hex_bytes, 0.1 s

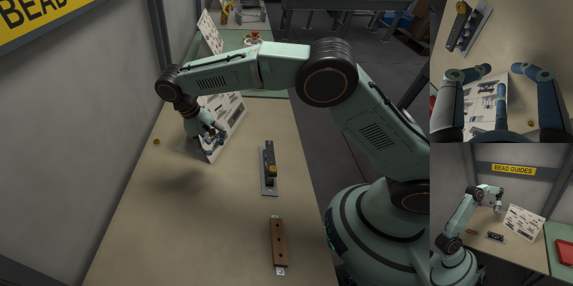R -12 512 496, 39 92 1, -92 39 -8, 40, tips 0 -28 146, 25 13 146, -24 14 146. Base. Camera 703, -1 71 70, 100 1 0

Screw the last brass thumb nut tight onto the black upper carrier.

7C288D79D84D73865EB73800800800800800800800800800800800800
